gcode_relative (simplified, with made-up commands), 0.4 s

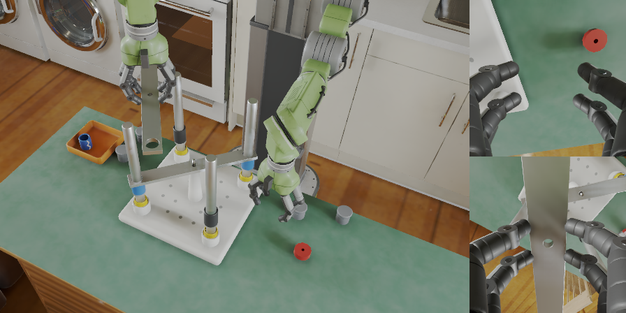R 621 -73 413, 1 0 -100, -57 82 -1, 32, tips 18 -23 146, 18 25 146, -18 25 146, -18 -23 146. L 586 231 162, -1 0 -100, 25 97 0, 58, tips 19 37 146, 18 -37 146, -18 -37 146, -18 37 146. Base. Camera 1264 419 1081, -62 -27 -74, -44 90 4

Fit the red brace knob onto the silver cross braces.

T1 G91 G1 X-45.5 Y59.4 Z-30.6 A0.1 B-0.1 C8.6 S17.1
T2 G91 G1 X-0.4 Y67.6 Z-63.3 A0.0 B-0.2 C9.6 S58.4
